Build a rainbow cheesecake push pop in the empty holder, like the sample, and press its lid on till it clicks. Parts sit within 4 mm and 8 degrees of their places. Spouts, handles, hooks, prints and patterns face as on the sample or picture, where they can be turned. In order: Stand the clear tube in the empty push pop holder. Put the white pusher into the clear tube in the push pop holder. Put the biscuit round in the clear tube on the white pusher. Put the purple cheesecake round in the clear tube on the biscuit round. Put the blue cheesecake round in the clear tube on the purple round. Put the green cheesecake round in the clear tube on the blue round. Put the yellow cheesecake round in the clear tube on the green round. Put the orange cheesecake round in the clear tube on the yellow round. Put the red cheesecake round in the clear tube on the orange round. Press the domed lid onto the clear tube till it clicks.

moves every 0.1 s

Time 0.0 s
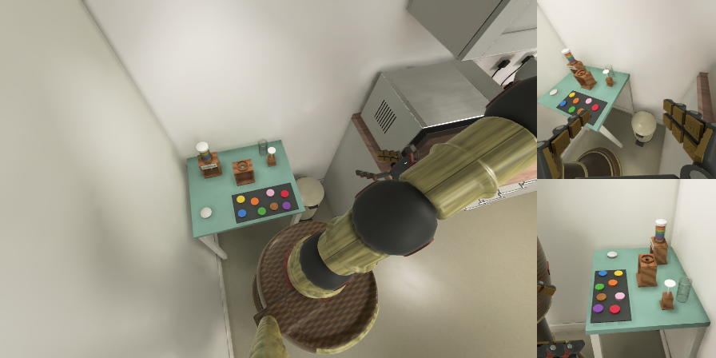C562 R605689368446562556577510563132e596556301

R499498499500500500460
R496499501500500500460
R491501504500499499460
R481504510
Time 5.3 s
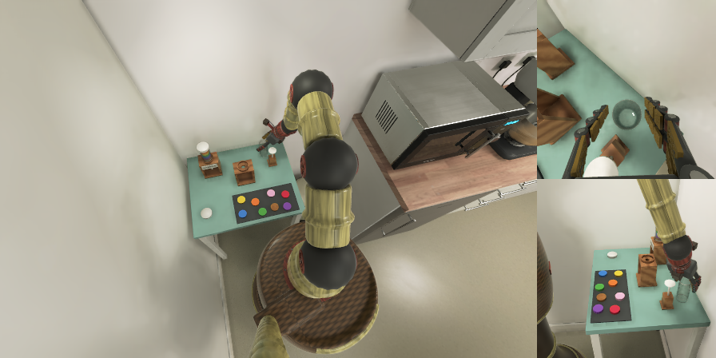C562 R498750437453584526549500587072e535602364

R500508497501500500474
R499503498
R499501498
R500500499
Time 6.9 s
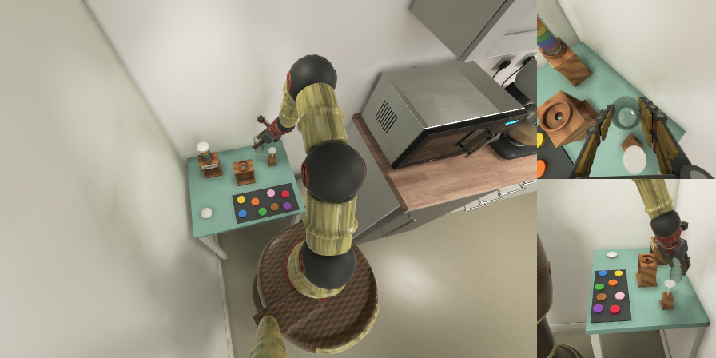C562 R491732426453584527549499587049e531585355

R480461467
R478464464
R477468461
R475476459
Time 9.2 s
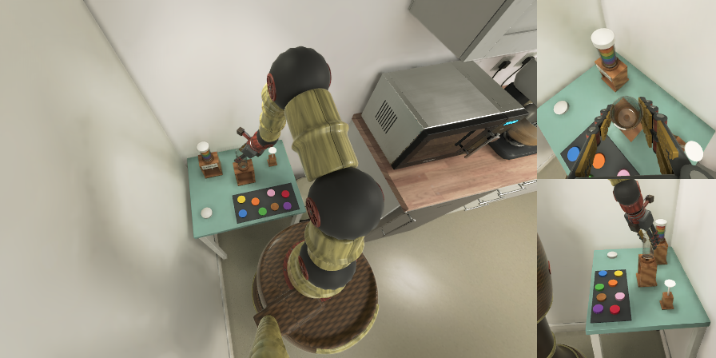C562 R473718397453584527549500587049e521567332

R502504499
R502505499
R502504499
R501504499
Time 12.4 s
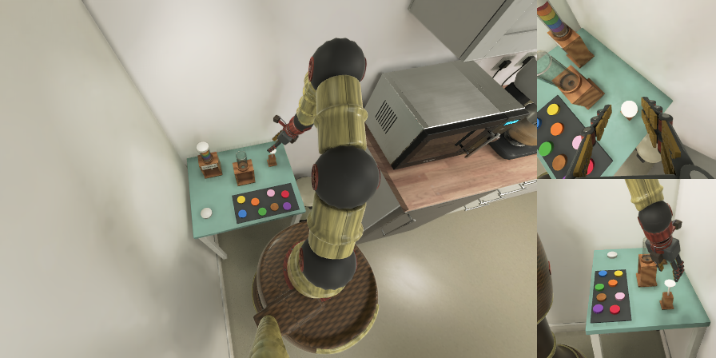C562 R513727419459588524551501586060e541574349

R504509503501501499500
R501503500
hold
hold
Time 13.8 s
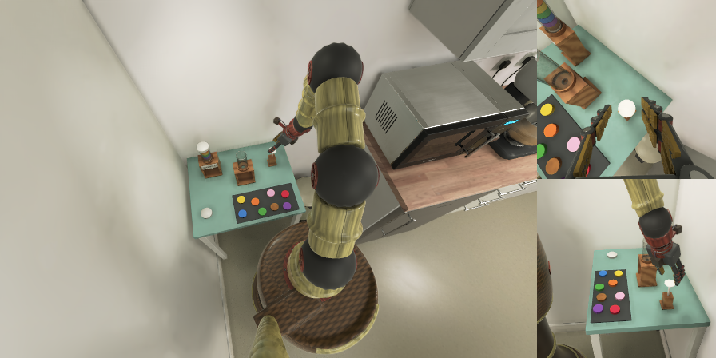C562 R513730419460588524552500586060e541577351

R498517498
R498517499500500500500
R499513498
R500508498500500500479
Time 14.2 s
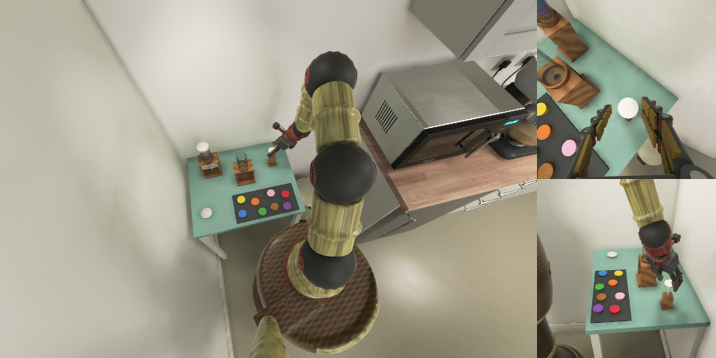C562 R512738419460588524551500586060e541583354

R500501499
R500500498
hold
hold
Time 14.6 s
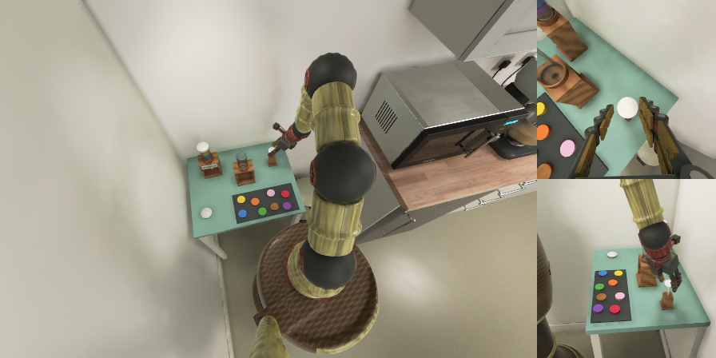C562 R513738419460588524551500586047e541584354

hold
hold
hold
hold
R499491498500500500497
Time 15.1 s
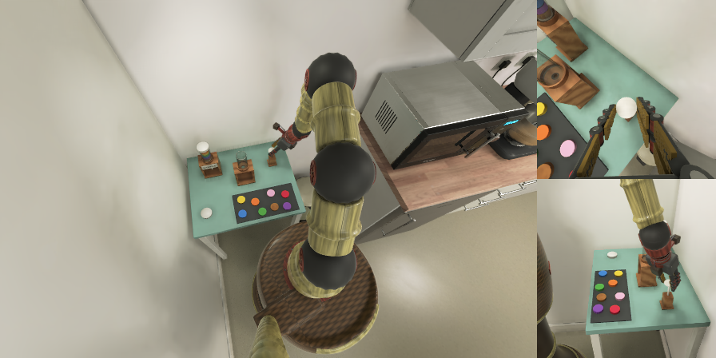C562 R513738419460588524552500586041e541584354

R499482498
R500469498
R499460498
R497457496
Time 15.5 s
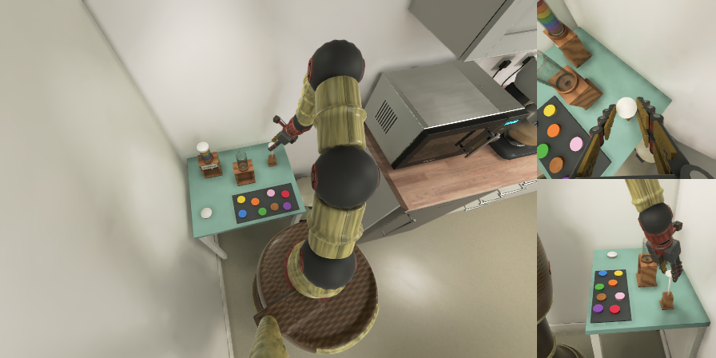C562 R512725419460588524552500586041e541575350

R492458494
R485456490500499500500
R478453486
R474452483500499500500
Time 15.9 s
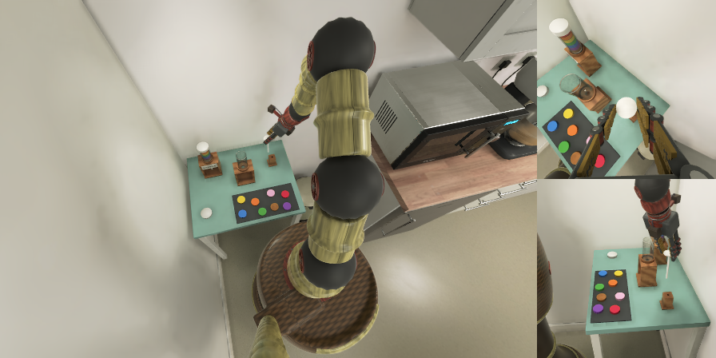C562 R505706414460588524551499586041e538560339

R471453481
R469456479
R466460477499498500500
R463465475
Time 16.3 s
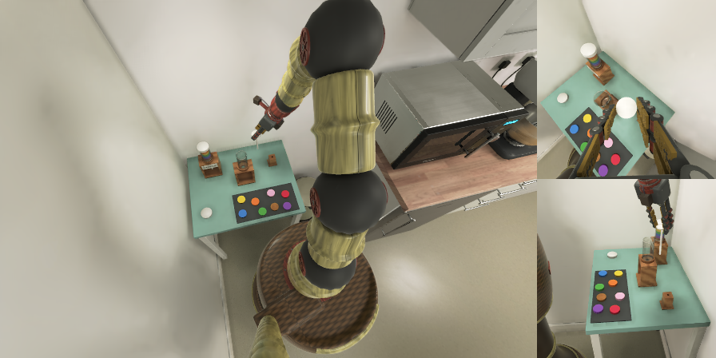C562 R492688406460589524550499587041e532547326

R461470475
R462480475500499501500
R467491478
R479506484
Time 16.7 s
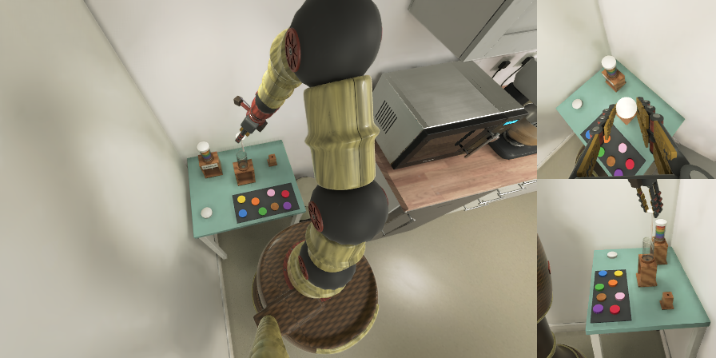C562 R477682397460588524549499587041e527541316

R489518492
R497532498
R501541499
R502541499
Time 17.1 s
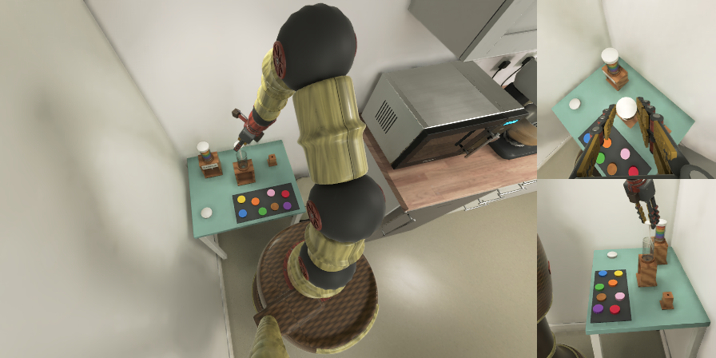C562 R475697395459589523549500587041e523548322

R502535498e493525523
R502524498
R502514499
R501505499
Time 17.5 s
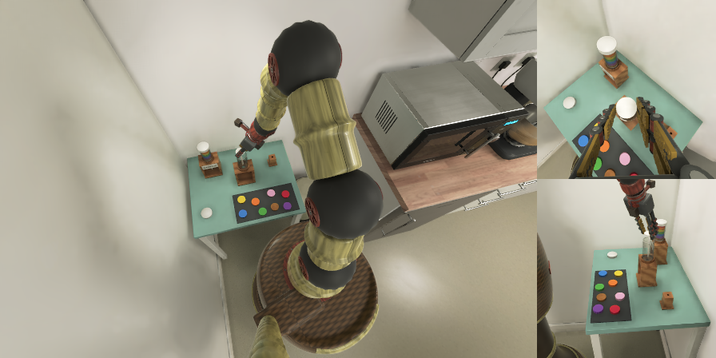C562 R475707395459588523549500587041e521555327

hold
R501499499
hold
hold
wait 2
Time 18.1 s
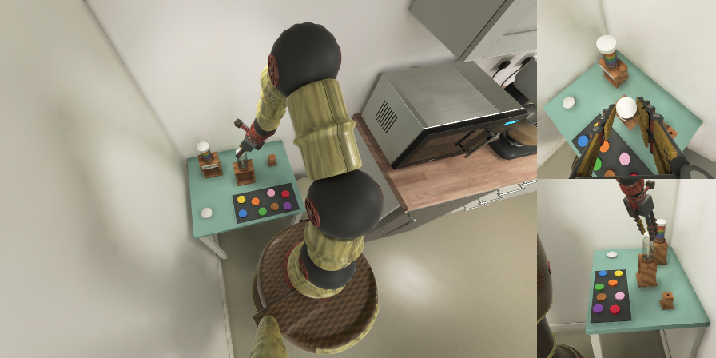C562 R475707395459588523549500587041e521556328

R501498499
R502498499
hold
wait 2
R501501500
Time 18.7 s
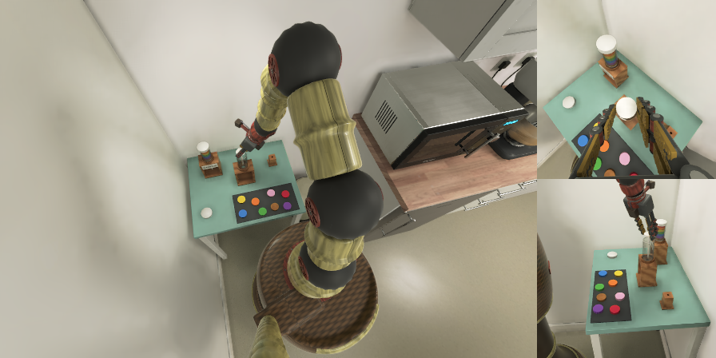C562 R476707395459588523549500587041e521556328

R501504500
R501504499
R501502499500500500512
R501500499
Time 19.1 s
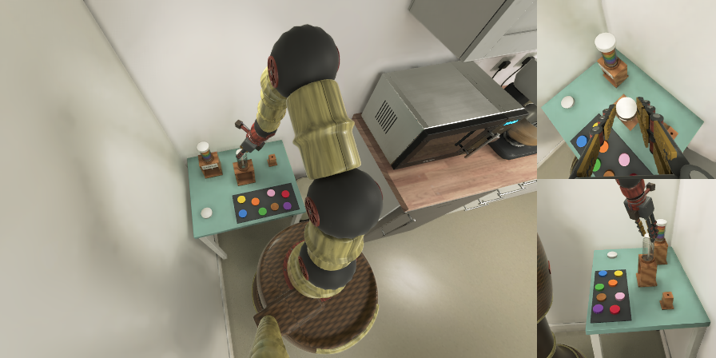C562 R476709395459588523549500587041e521557329

R501500498
hold
hold
hold
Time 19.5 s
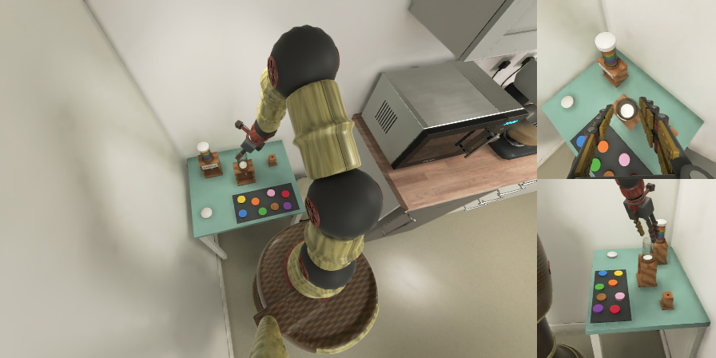C562 R476709395459588523549500587053e521558329

hold
hold
hold
hold
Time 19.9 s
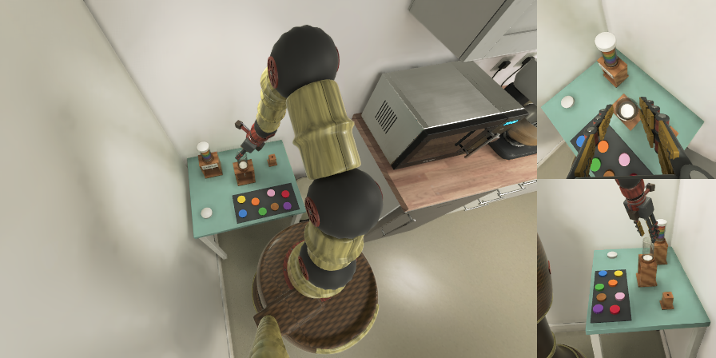C562 R476709395459588523549500587053e521558329

hold
hold
R504496495
R509493490
R518497479
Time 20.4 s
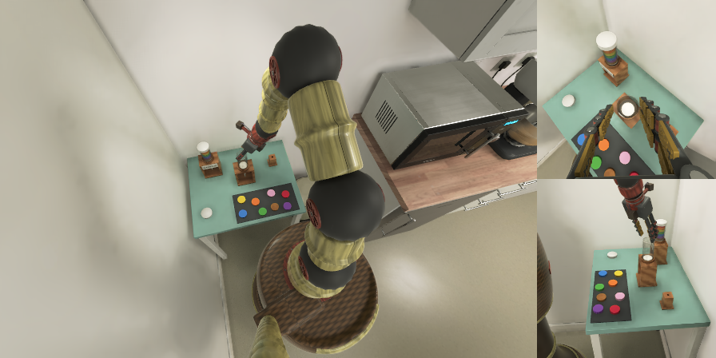C562 R477708393459588523549500587053e523556327

R526504470
R531513464499500499500
R532520463
R531527465
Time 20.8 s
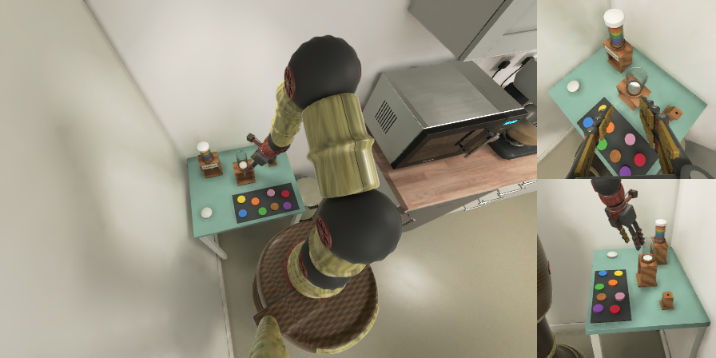C562 R489713380460589523549500587053e528558321

R529530467
R528532467499500499500
R527534468499500498500
R525537470
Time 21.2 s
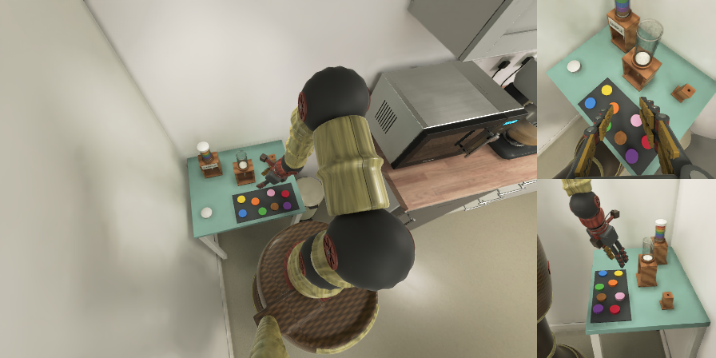C562 R501728366461589522549500587053e534567317

R524538472
R522539473500500499500
R520539476e508530511
R516534481
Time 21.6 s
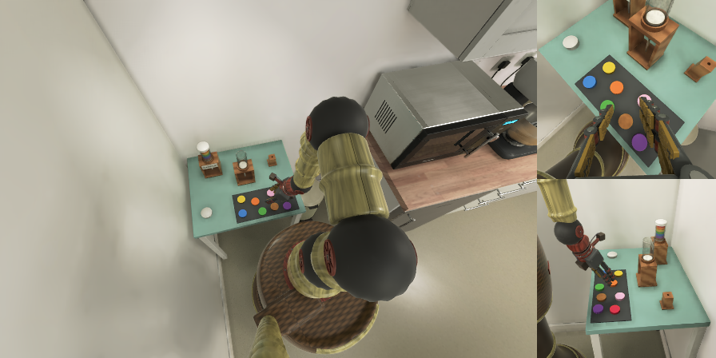C562 R511745356461590522548500587053e539581319

R512529486499501499500e504525518
R507519492e501516517
R503512496500500499500e499510513
R501505498e498505506
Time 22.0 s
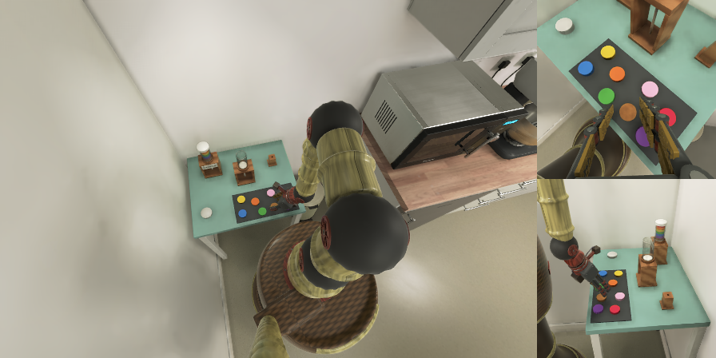C562 R514755352462590521549500587053e541589325

hold
hold
hold
hold
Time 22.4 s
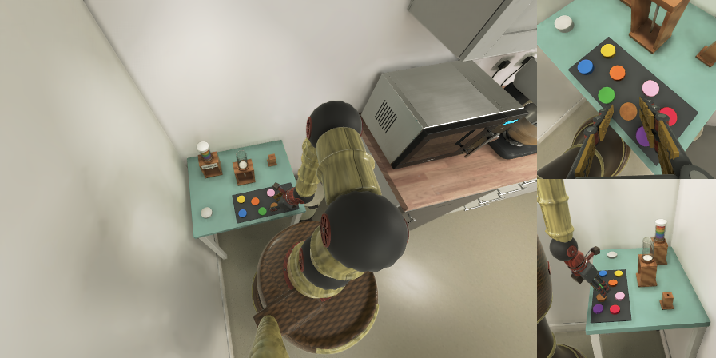C562 R514756352462590521549500587053e541590325

hold
hold
R502503500
R503509501e501510511
R502513501e500514517
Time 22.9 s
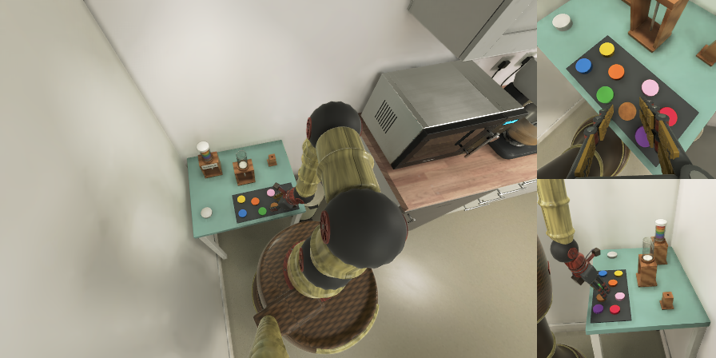C562 R515758352462590521549500587053e541592328

R501514500e499515517
R501511499e499512513
R501505499500500500483e499507509
R501501499e499504505
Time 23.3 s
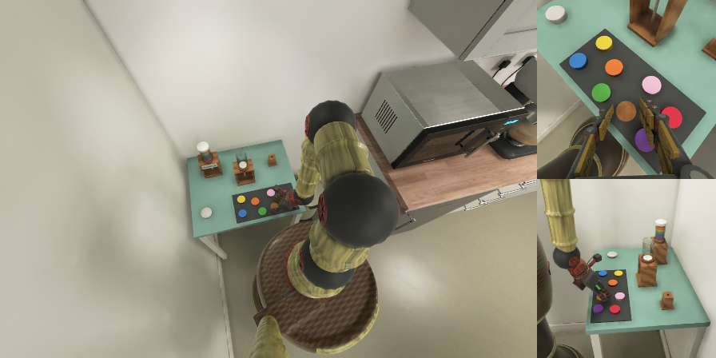C562 R515763352462590521549500587053e541596332

R500500499e498503502
R500500499e498502501
Re498501501
hold
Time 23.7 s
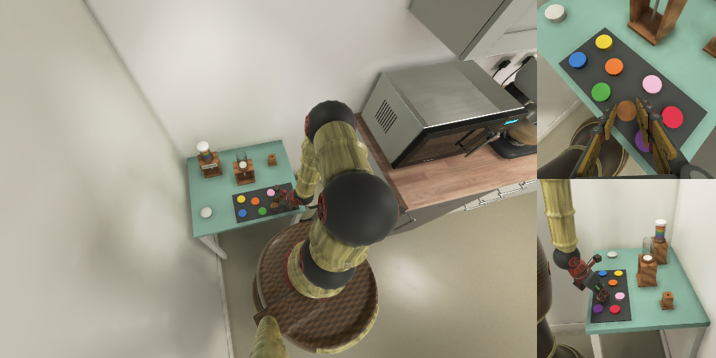C562 R515763352462590521549500587039e541596333

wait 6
R499500498
hold
hold
R500500499
R500498499
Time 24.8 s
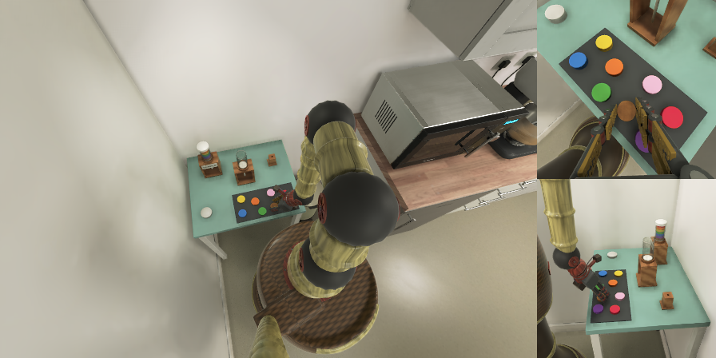C562 R515763352462590521549500587037e541596333

R499493500
R497484503
R493471508
R488461513
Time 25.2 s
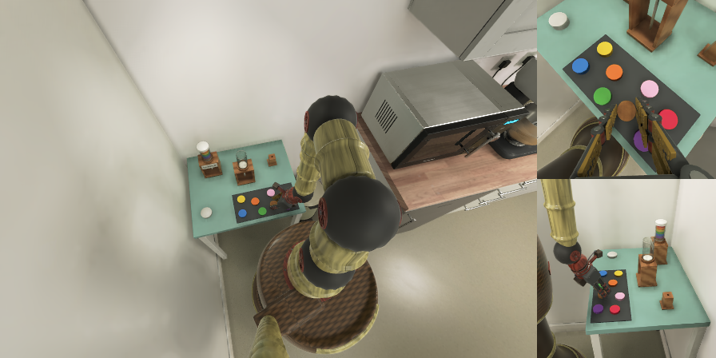C562 R513756354462590521549500587037e540590331

R483455518
R480453521500500500500
R478453523
R478455524
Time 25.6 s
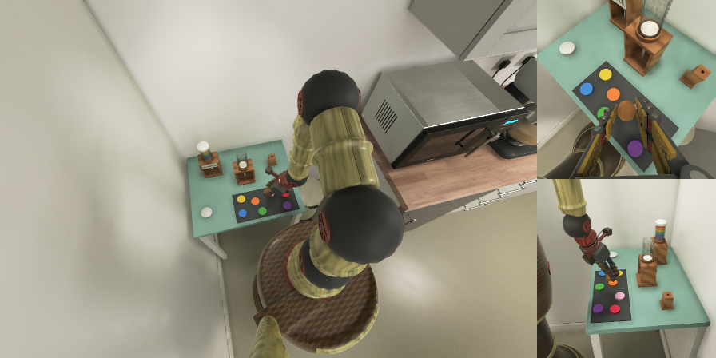C562 R505737363463590521549500587037e534572327

R477456525
R476457526
R475458527
R475459528
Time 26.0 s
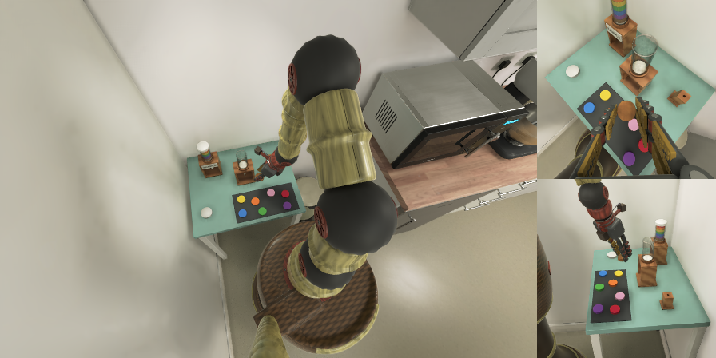C562 R495719374463590521549500587037e528558326

R474461530
R472465531
R471471532
R472478531501501501500
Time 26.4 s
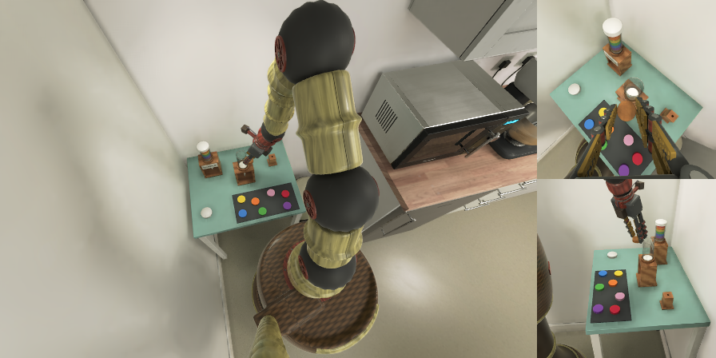C562 R483704387463591521549500587037e523548327

R476492526
R483504519
R491510511500500500500
R497509505
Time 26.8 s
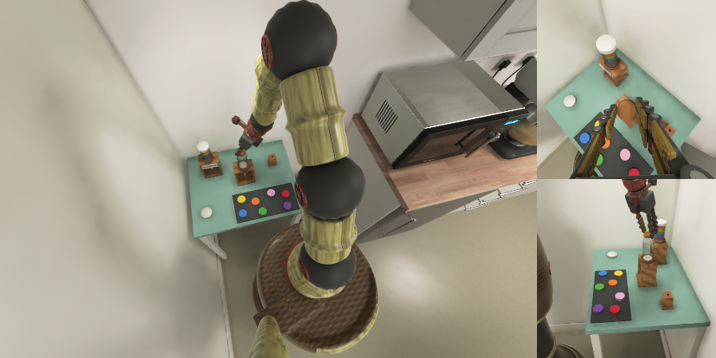C562 R475705396463591521549500587037e519551332

R501505500
hold
hold
hold
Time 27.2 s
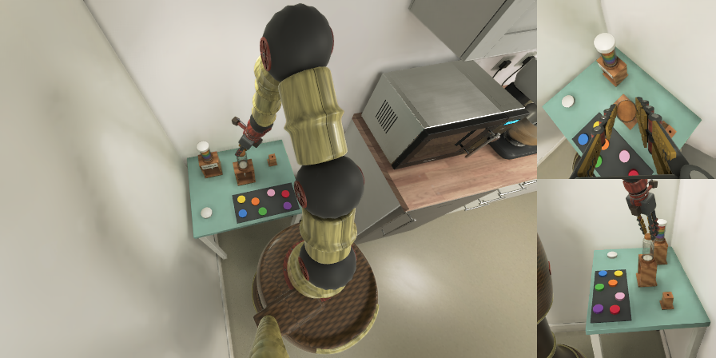C562 R475706396463590521549500587037e518553333

hold
R501502499
R501504499
R501503499
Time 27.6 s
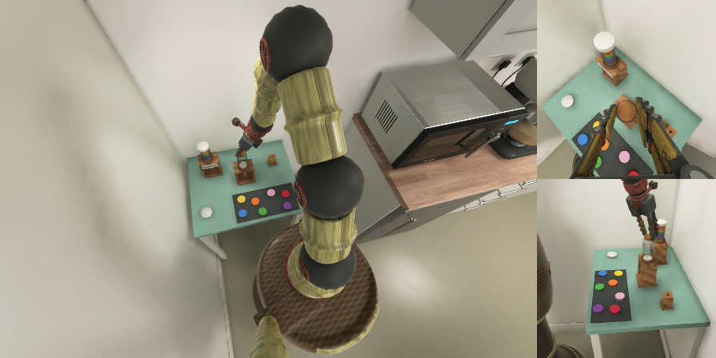C562 R475708396463590521549500587037e518553333

R501501499500500500516
R501500499
R501501499
hold
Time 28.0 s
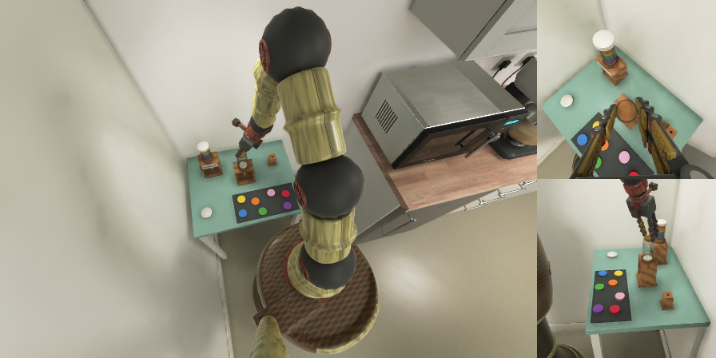C562 R475709396463591521549500587037e518554334

hold
hold
hold
hold
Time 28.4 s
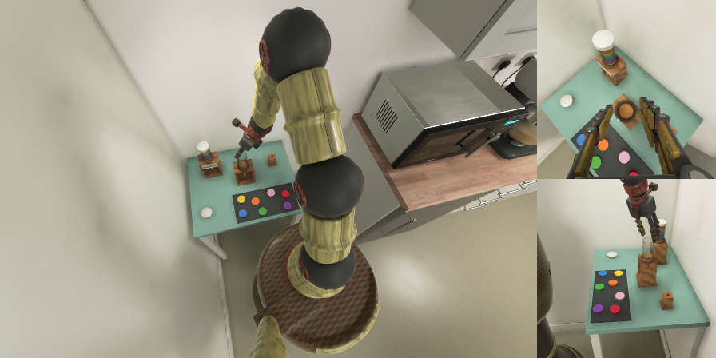C562 R475709396463590521549500587053e518554334

hold
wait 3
R503494497
R507490494
R516493487
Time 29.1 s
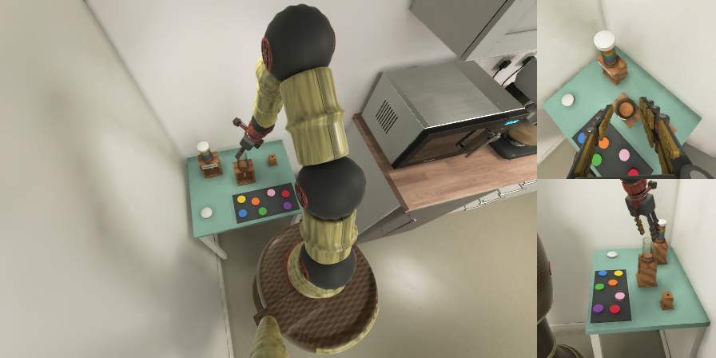C562 R477707395463590521549500587053e519553332

R526501478500501501500
R533510472
R537518470500501500500
R538525469500502500500
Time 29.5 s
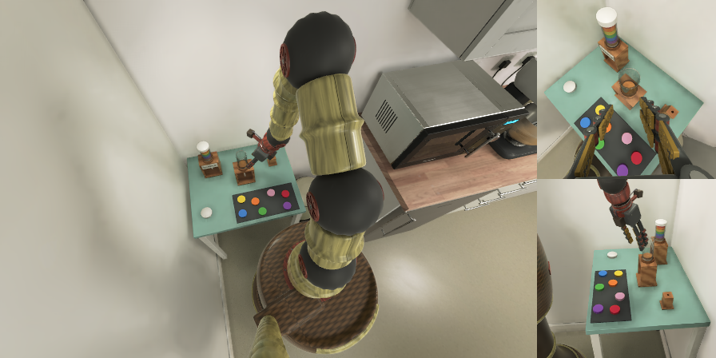C562 R490712384462590522551500586053e526553329

R537527470
R536529470500502499500
R534529471500502499500e516521505
R534530471500502499500
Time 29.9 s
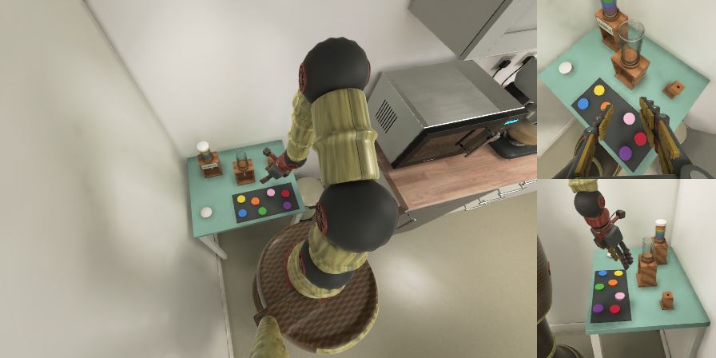C562 R506725372463590523553500585053e534561328

R534531472
R533532473500502500500
R532533472
R531533474500502499500
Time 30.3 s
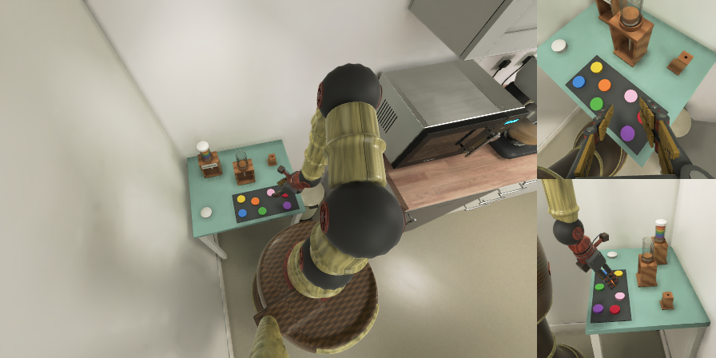C562 R520740361463590524555500584053e544573330

R529533476
R524530480500501499500
R517525485500501499500
R510517490
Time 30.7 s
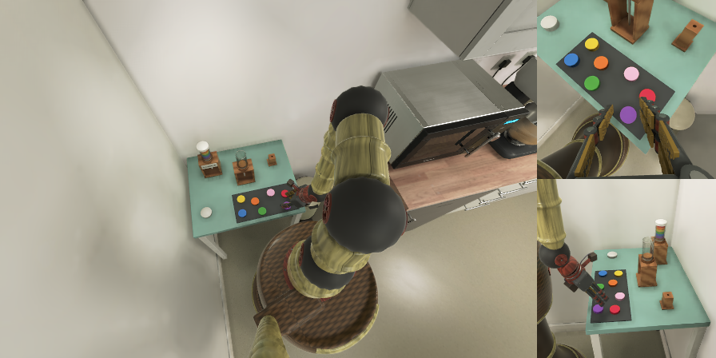C562 R529753353464590524556500583053e553586331

R505511494
hold
R500500498
hold
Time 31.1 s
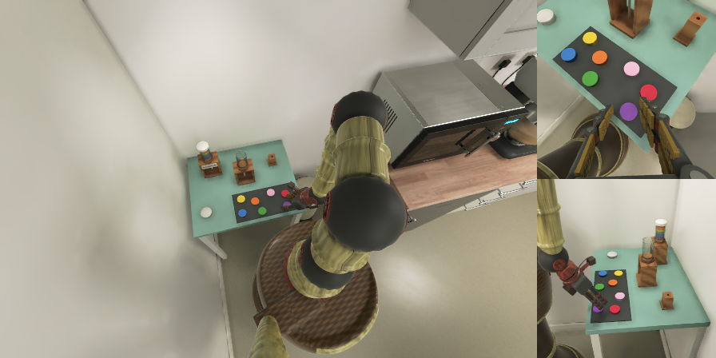C562 R530755353464590525556500583053e554589331

hold
hold
R501503500
R503509501
R503513500
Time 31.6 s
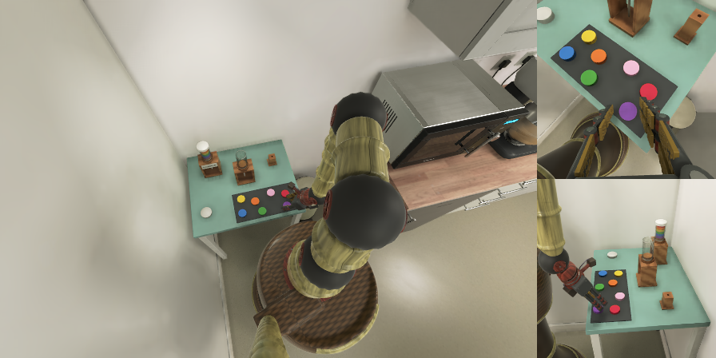C562 R531757353465590525556500583053e555591332

R501514499
R500511499
R500506499500501500482
R500502499
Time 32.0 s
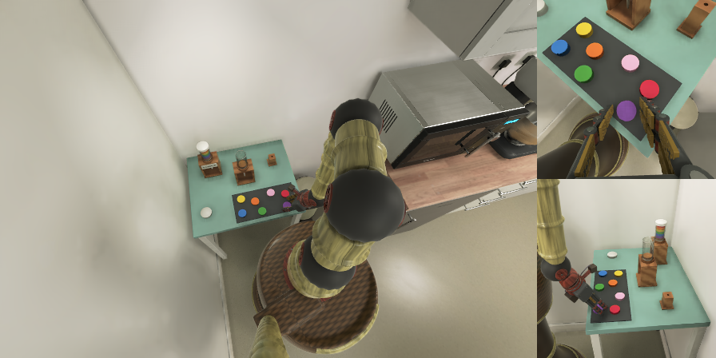C562 R531762353464590524557500582053e555596333

hold
hold
hold
R500499499
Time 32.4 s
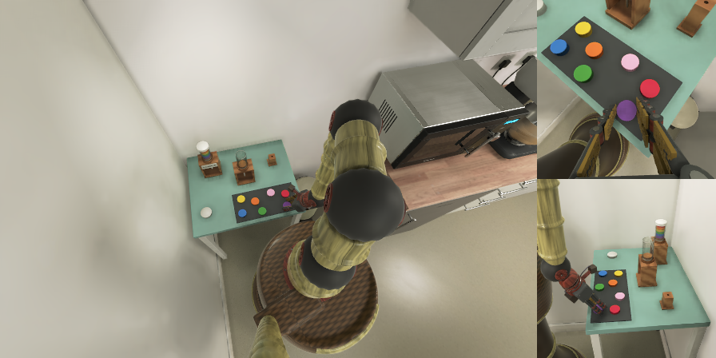C562 R531763353465590525557500582040e555596334

hold
hold
hold
R499493500
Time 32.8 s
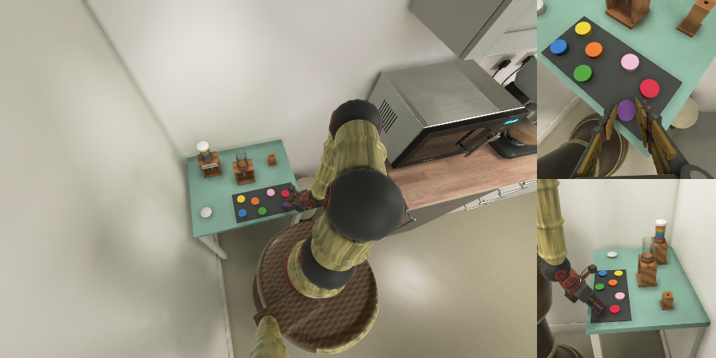C562 R531763353465590525557500582037e555596334

R497485501
R492473505500499500500
R487463509
R482457513500499500500
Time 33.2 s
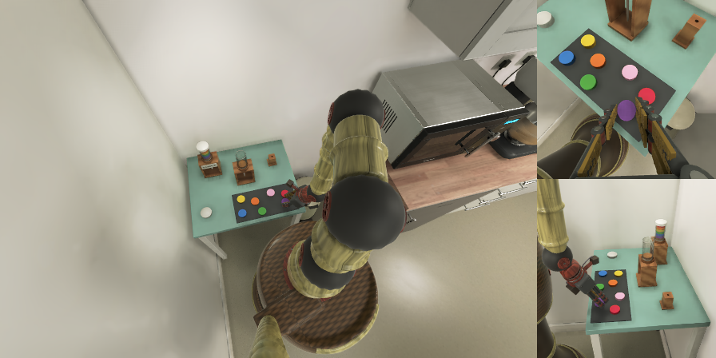C562 R528753355465590524557500582037e551586331

R478456515500498500500
R476456518
R475457519500498501500
R474458520
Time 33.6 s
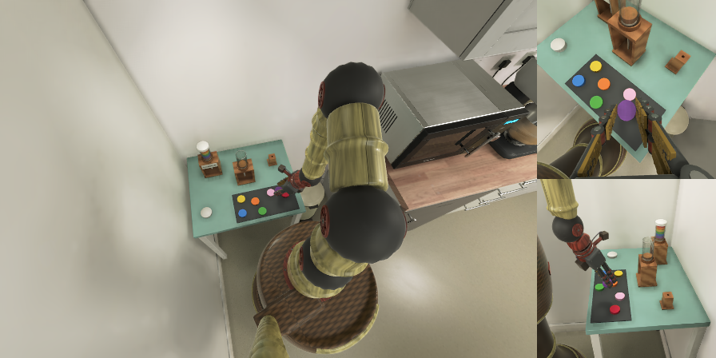C562 R518734363465591524555499584037e543569328

R472460521500498501500
R470462523
R469464524500498501500
R468467524500498501500
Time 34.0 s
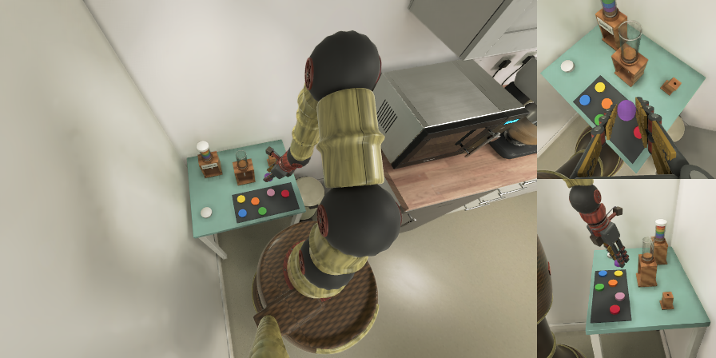C562 R505718373464590523553500585037e535556325

R467469526500498501500
R465472527500498501500
R464476528500498500500
R463481528
